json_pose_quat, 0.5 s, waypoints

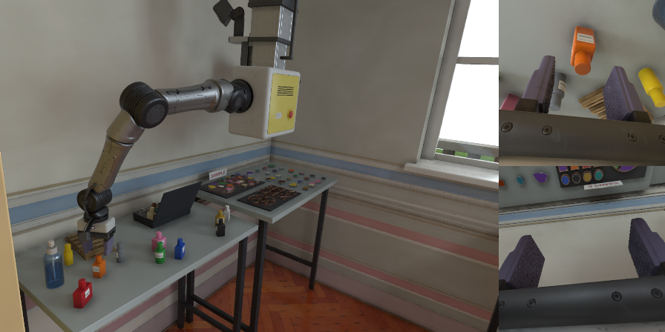R 281 -300 1420, 0 0 -100, 0 100 0, 94. L 191 682 932, 0 0 -100, 88 47 0, 54. Base. Camera -643 1210 1476, 48 -84 -26, -85 -52 7
{"right": {"position": [0.281, -0.300, 1.420], "rotation": [0.000, -0.001, -1.000, 0.000], "gripper": 0.094}, "left": {"position": [0.191, 0.682, 0.932], "rotation": [0.001, 0.515, 0.857, -0.001], "gripper": 0.054}, "base": [0.000, 0.000, 0.000]}

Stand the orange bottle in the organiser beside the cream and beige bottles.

{"right": {"position": [0.281, -0.300, 1.419]}, "left": {"position": [0.193, 0.680, 0.901], "rotation": [-0.002, 0.523, 0.852, 0.000], "gripper": 0.008}}
